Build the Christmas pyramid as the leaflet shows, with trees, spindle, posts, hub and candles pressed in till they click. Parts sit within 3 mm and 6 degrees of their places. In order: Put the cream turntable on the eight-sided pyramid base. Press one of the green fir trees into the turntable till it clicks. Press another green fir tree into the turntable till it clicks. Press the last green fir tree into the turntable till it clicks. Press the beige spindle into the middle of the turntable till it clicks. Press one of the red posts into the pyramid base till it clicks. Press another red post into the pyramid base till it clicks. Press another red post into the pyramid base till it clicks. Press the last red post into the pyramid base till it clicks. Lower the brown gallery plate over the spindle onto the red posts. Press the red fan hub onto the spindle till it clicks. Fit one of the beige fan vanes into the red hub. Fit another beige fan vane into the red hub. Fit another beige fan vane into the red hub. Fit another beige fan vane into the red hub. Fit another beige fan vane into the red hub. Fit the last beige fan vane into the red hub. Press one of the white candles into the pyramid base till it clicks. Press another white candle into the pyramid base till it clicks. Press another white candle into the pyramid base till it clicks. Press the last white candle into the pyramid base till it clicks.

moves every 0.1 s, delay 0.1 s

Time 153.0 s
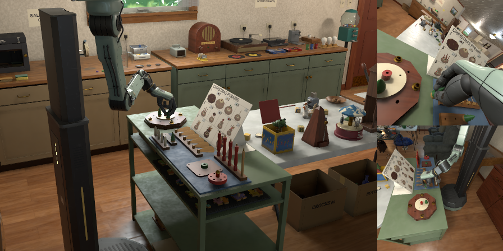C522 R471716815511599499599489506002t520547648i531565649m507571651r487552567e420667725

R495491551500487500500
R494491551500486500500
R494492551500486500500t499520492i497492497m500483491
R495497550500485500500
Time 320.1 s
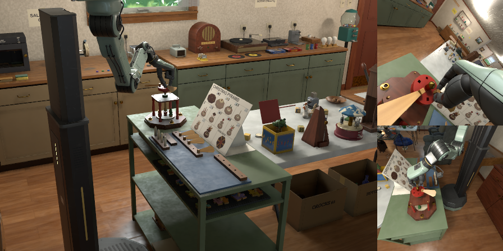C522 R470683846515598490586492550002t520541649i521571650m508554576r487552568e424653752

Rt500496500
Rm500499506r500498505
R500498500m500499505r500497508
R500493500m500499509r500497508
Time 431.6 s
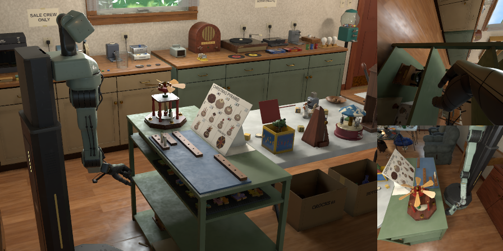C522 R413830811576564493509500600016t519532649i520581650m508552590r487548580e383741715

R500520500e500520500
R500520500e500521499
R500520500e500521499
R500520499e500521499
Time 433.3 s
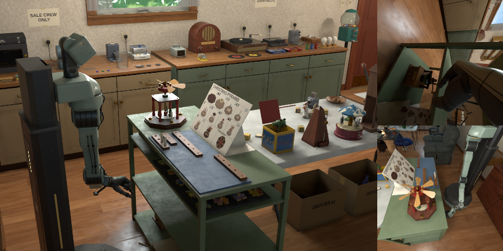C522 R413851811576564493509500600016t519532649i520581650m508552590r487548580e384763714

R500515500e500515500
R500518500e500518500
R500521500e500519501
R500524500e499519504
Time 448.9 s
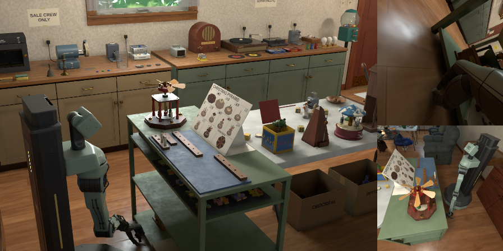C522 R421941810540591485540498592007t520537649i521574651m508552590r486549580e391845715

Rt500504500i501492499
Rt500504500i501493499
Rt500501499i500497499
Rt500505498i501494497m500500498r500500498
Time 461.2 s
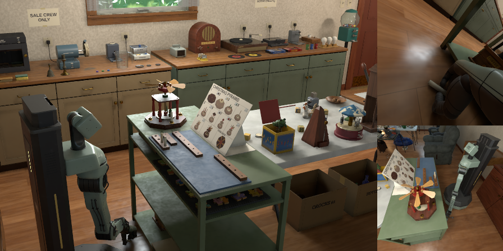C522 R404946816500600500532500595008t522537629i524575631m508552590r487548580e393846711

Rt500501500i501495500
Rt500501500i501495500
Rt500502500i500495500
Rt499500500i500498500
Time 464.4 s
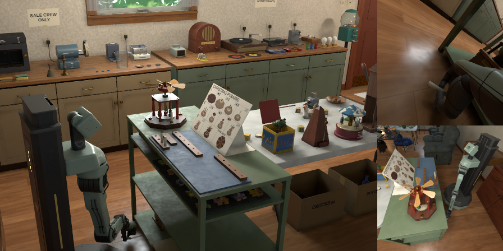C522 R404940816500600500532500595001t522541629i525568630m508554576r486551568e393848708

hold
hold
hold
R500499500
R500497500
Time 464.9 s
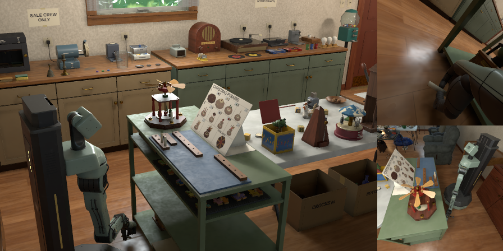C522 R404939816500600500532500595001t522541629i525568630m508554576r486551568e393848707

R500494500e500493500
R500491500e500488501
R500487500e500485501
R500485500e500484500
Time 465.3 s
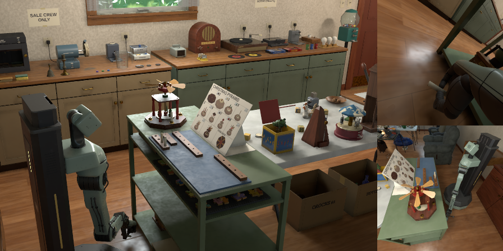C522 R404935816500600500532500595001t522541629i525568630m508554576r486551568e393845707

R500481500e500482500
R500478500e500481499
R500476500e500480498
R500476500e500480498
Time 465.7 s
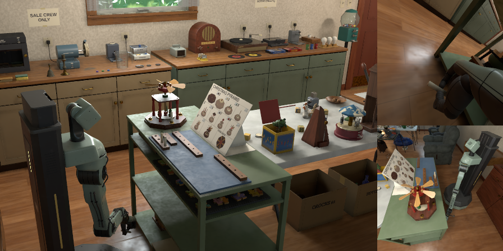C522 R404926816500600500532500595001t522541629i525568630m508554576r486551568e393838707

R500478500e500480499
R500480500e500480500
R500481500e500480500
R500481500e500480500
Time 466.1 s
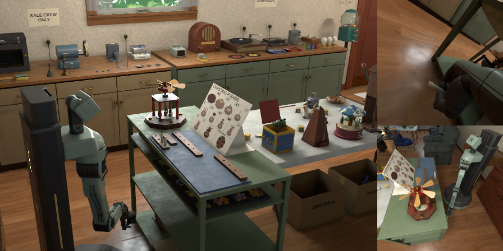C522 R404917816500600500532500595001t522541629i525568630m508554576r486551568e393829706

R500480500e500480500
R500479500e500480500
R500480500e500480500
R500482500e500480500
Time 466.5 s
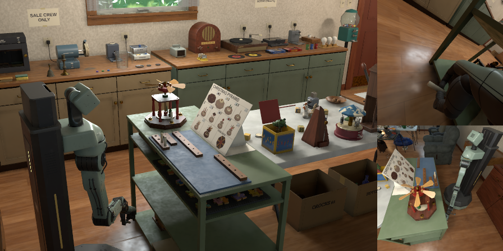C522 R404908816500600500532500595001t522541629i525568630m508554576r486551568e393820706

R500480500e500480500
R500479500e500480500
R500480500e500480500
R500481500e500480500
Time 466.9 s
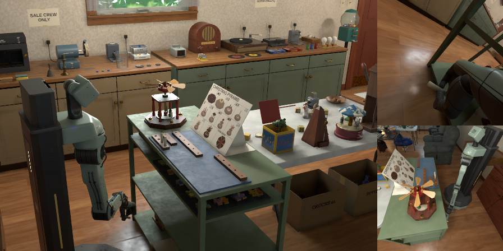C522 R404900816500600500532500595001t522541629i525568630m508554576r486551568e393811706

R500481500e500480500
R500481500e500480500
R500481500e500480500
R500480500e500480500
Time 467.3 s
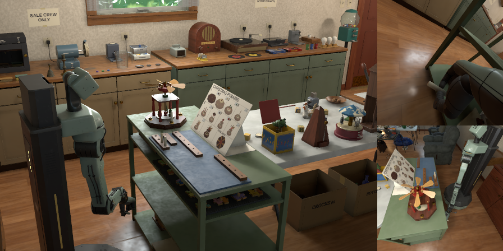C522 R404890816500600500532500595001t522541629i525568630m508554576r486551568e393803706

R500478500e500480499
R500479500e500480500
R500481500e500480500
R500481500e500480500
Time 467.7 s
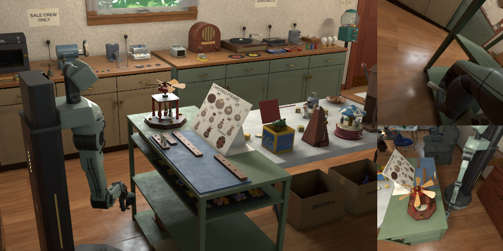C522 R404881816500600500532500595001t522541629i525568630m508554576r486551568e393794706

R500481500e500480500
R500481500e500480500
R500480500e500480500
R500479500e500479500
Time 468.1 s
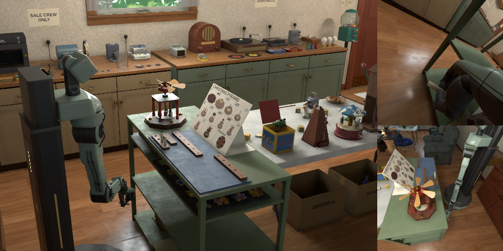C522 R404873816500600500532500595001t522541629i525568630m508554576r486551568e393785706

R500480500e500479500
R500480500e500480500
R500479500e500480500
R500479500e500480500
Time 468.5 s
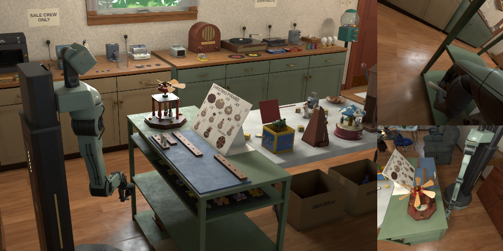C522 R404864816500600500532500595001t522541629i525568630m508554576r486551568e393776706

R500481500e500480500
R500480500e500480500
R500480500e500480500
R500480500e500480500
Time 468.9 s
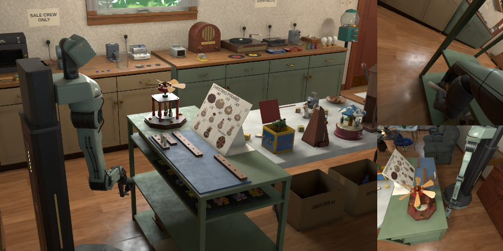C522 R404855816500600500532500595001t522541629i525568630m508554576r486551568e393767706

R500481500e500480500
R500480500e500480500
R500480500e500480500
R500481500e500480500
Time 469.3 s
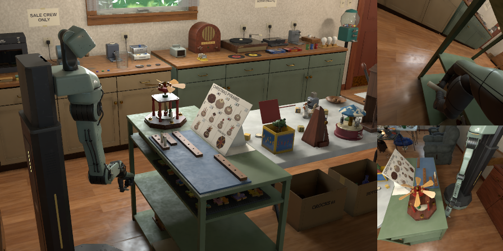C522 R404846816500600500532500595001t522541629i525568630m508554576r486551568e393758706

R500484500e500480501
R500487500e500481503
R500490500e500486502
R500493500e500493500
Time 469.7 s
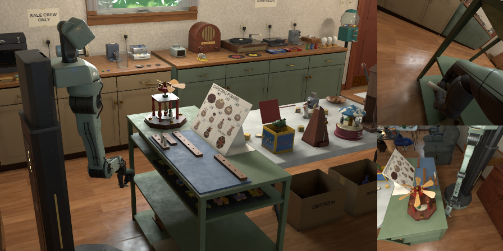C522 R404840816500600500532500595001t522541629i525568630m508554576r486551568e393750707

Re500498499
hold
hold
R500498500
R500495500e500495500
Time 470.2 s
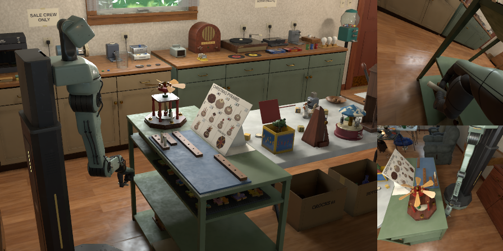C522 R404839816500600500532500595001t522541629i525568630m508554576r486551568e393748707

R500489500e500488500
R500482500e500482500
R500477500e500480499
R500474500e500480497
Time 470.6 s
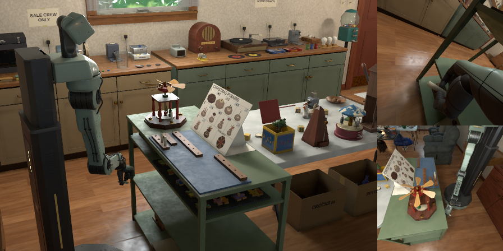C522 R404834816500600500532500595001t522541629i525568630m508554576r486551568e393744707

R500476500e500481498
R500479500e500481499
R500482499e500480500
R500481500e500479500
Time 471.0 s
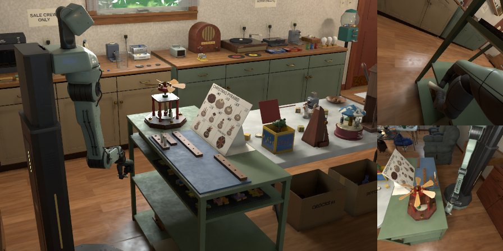C522 R403823816500600500532500595001t522541629i525568630m508554576r486551568e393735706

R501480500e500479500
R501479500e500479500
R500479500e500479500
R500479500e500479500
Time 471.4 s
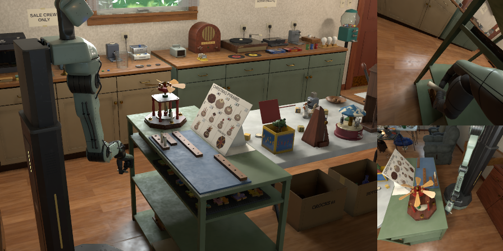C522 R404815816500600500532500595001t522541629i525568630m508554576r486551568e393726706

R500480500e500479500
R500480500e500479500
R500479500e500480500
R500480500e500480500
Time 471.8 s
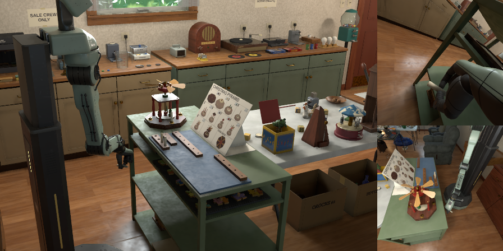C522 R404806816500600500532500595001t522541629i525568630m508554576r486551568e393717706

R500485500e500479502
R500492500e500485503
hold
hold
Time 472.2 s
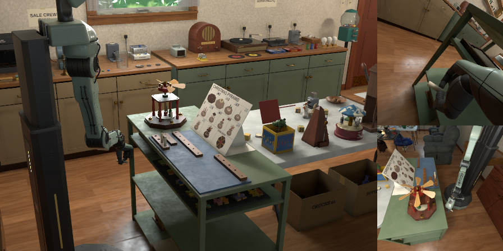C522 R404799816500600500532500595001t522541629i525568630m508554576r486551568e393708707

hold
hold
hold
R501494499500499500500
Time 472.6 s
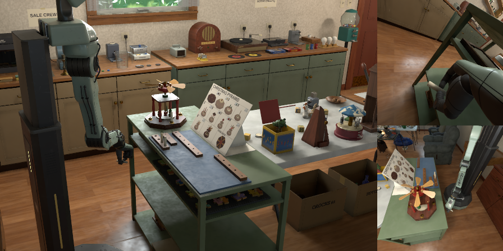C522 R404799816500600500532500595001t522541629i525568630m508554576r486551568e393708707

R503487497500498500500
R506476492500495500500
R507466489500492500500
R507458488500491500500
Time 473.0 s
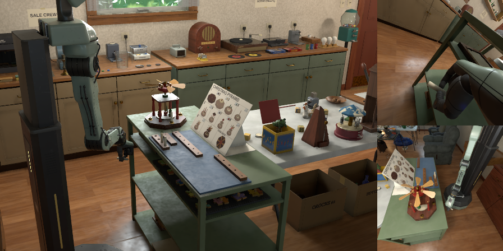C522 R405792814500600500527500596001t522541629i525568630m508554576r486551568e393710703

R508453487500490500500
R508451486500489500500
R508451487499489500500
R510451487499489500500
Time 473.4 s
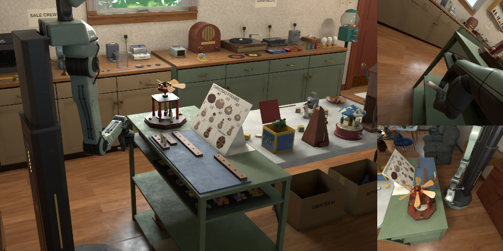C522 R409771808501600501512499599001t522541629i525568630m508554576r486551568e394712693

R514452488499488500500
R521456488499488500500
R529460489499489501500
R537466489499490501500
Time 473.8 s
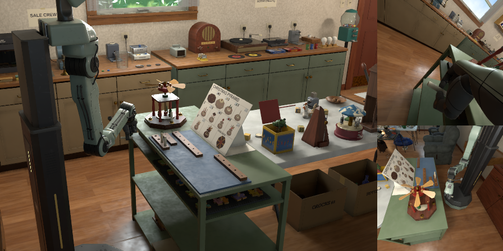C522 R416751803501600501495499600001t522541629i525568630m508554576r486551568e395712692

R543472490499490500500
R547478491499491500500
R549483491499492501500
R550486491499493501500
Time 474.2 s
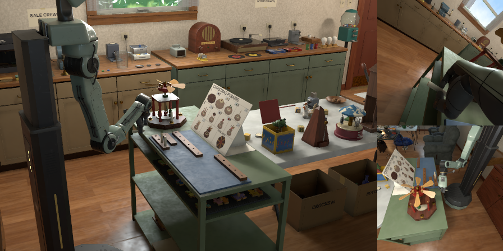C522 R432741799500600501482499598001t522541629i525568630m508554576r486551568e403710698

R550488492499493500500
R550490492499493500500
R550491492499493500500
R549492492499494500500
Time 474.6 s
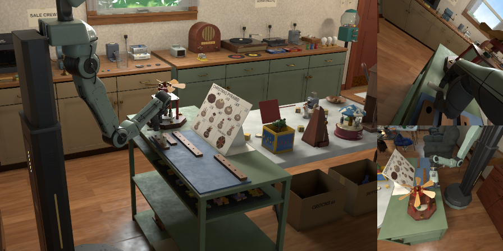C522 R457735795499600501470499595001t522541629i525568630m508554576r486551568e415706706

R546493493499495500500
R536495494500496500500
R525498495500497500500
R513503498
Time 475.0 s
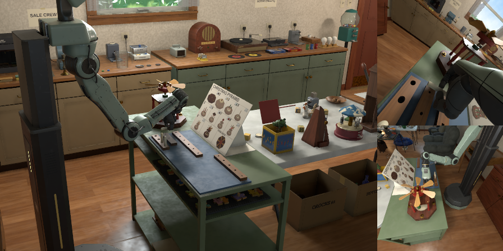C522 R475733792498600500462499593001t522541629i525568630m508554576r486551568e429699711

R504506500
R500505500500500499500
hold
hold
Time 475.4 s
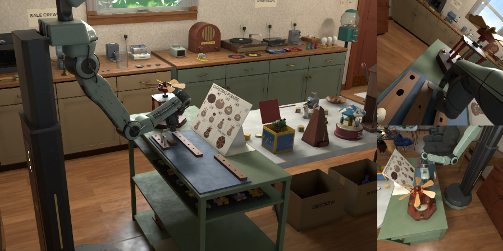C522 R477735792499600500462500592001t522541629i525568630m508554576r486551568e431698712

hold
hold
R500504500500500499500
R500507499
R500509499500499499500
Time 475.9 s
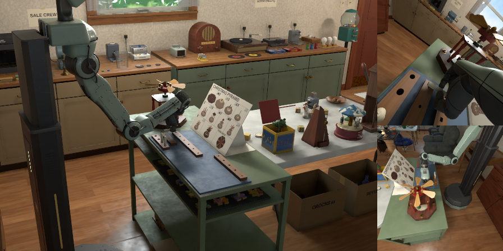C522 R477735792500600500462500592001t522541629i525568630m508554576r486551568e431698712

R500509499
R500507500500500499500
R500505500
R500503500
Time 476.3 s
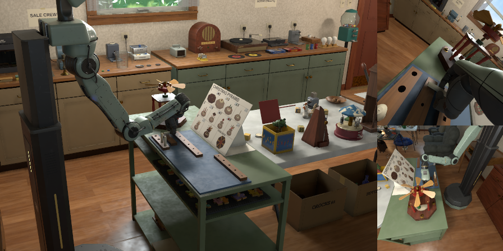C522 R477739792501600500461500592001t522541629i525568630m508554576r486551568e430699711

R500502500
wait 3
Rt501503499i501497499
Rt500501500i500499500
Rt500499500i500501500
hold
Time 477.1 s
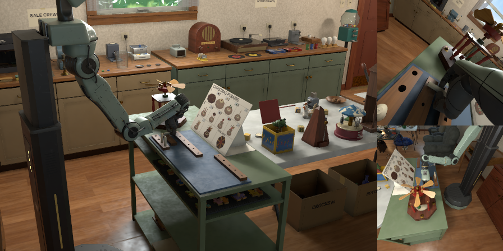C522 R477740792501600500461500592002t522540629i525568631m508554576r486551568e430699711

Rt500499500i500501500
Rt500499500i500501500
Rt500495500i499506500m500500501r500500501
Rt500491500i498511499m500499506r500498505
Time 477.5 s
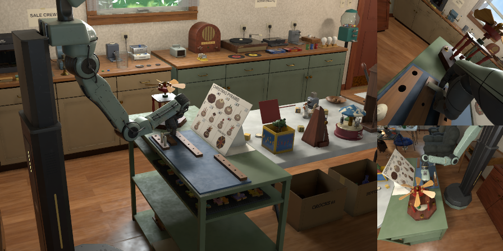C522 R477740792501600500461500592004t522539629i524570631m508554576r486551568e430699711

Ri499509499m500498509r500499506
Rt500498500i499504500m500498509r500499506
R500497500t501500500i500502501m500500507r500499506
R500493500t500497500i499504501r500499505
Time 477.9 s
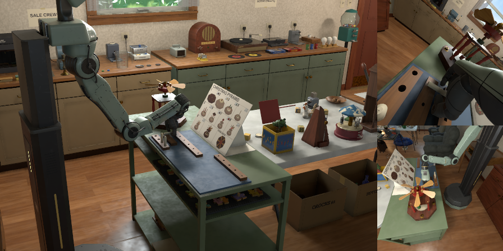C522 R477740792501600500461500592015t522532629i523579630m508552586r486550574e430699711

R500489500i499505500r500499504
R500487500t500497500m500500501
R501488500498500504500
R503491500496501510500m500500501
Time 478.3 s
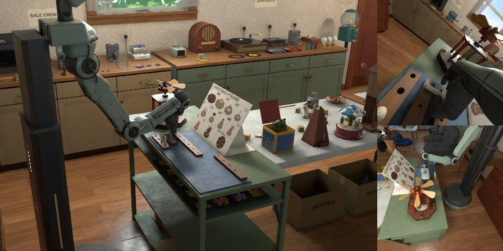C522 R477735792501600500461500592021t522528629i522584631m508553589r487549579e430699711

R505494501495502513500
R505495502495502515500
R505495502495502516500
R505494501494503515500
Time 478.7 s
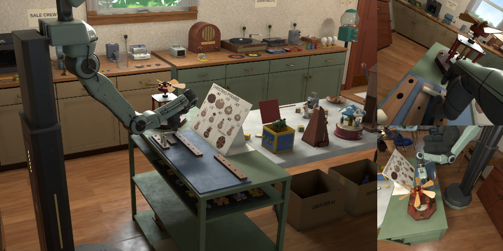C522 R478732792483598493463500593021t522528629i522584631m508553590r487549579e438693716

R505494501494503515500
R505495501495502515500
R505495501496502514500
R504496501496502511500
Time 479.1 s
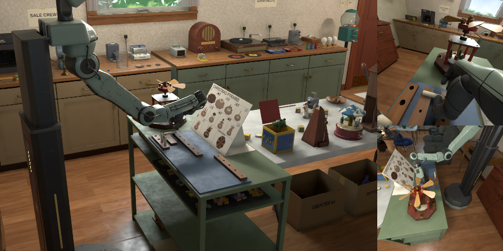C522 R479730792460591486466500594021t522528629i522584631m508553590r487549579e448683721

R502497500497501507500
hold
hold
hold
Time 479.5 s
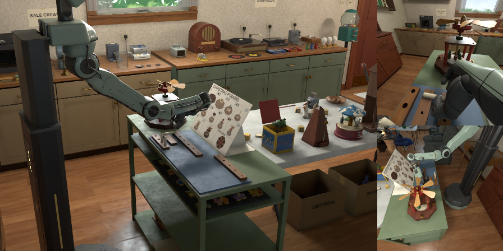C522 R480728792450585482468501595021t522528629i522584631m508553590r487549579e454677724

hold
Rt500498504i499504506
Rt500487515i497516516
Rt502471520i497531518
Rt499467514i499530511
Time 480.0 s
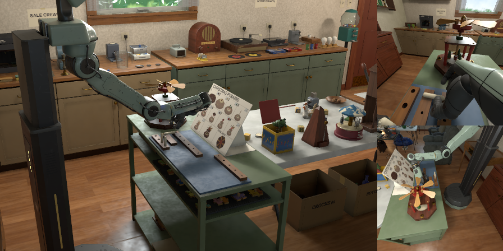C522 R480728792450585483468501595028t522525635i521591639m508553590r487549579e453677724

Rt498472503i500522501
Rt497486499
Rt497493499
hold
